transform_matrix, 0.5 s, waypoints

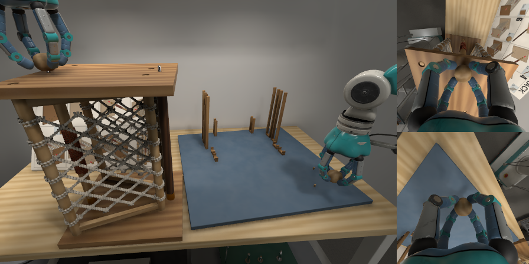R 423 -454 81, -1 0 -100, 8 100 0, 23, tips 0 -19 122, 20 0 122, 0 18 122, -17 0 122. L 579 122 352, 0 0 -100, 76 65 0, 34, tips 0 24 123, 24 0 123, 0 -24 123, -23 0 124. Base. Head -17 27. Camera 163 -27 392, 85 -26 -45, -29 -96 0
right matrix: -0.997 0.078 -0.011 0.423 0.078 0.997 -0.003 -0.454 0.011 -0.003 -1.000 0.081; gripper: 0.023; thumb: 0.000 -0.019 0.122; index: 0.020 0.000 0.122; middle: 0.000 0.018 0.122; ring: -0.017 0.000 0.122
left matrix: -0.648 0.761 -0.001 0.579 0.761 0.648 0.000 0.122 0.000 -0.001 -1.000 0.352; gripper: 0.034; thumb: 0.000 0.024 0.123; index: 0.024 0.000 0.123; middle: 0.000 -0.024 0.123; ring: -0.023 0.000 0.124
base: 0.000 0.000 0.000
head: -0.297 0.470

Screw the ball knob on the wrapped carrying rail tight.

right matrix: -0.829 -0.557 -0.053 0.451 -0.556 0.831 -0.025 -0.354 0.058 0.009 -0.998 0.163; gripper: 0.009; thumb: 0.000 0.001 0.110; index: -0.009 0.000 0.106; middle: 0.000 -0.009 0.105; ring: 0.010 0.000 0.105
left matrix: -0.648 0.761 -0.001 0.580 0.761 0.648 -0.001 0.122 0.000 -0.002 -1.000 0.352; gripper: 0.011; thumb: 0.000 0.009 0.118; index: 0.005 0.000 0.115; middle: 0.000 -0.003 0.114; ring: -0.002 0.000 0.114
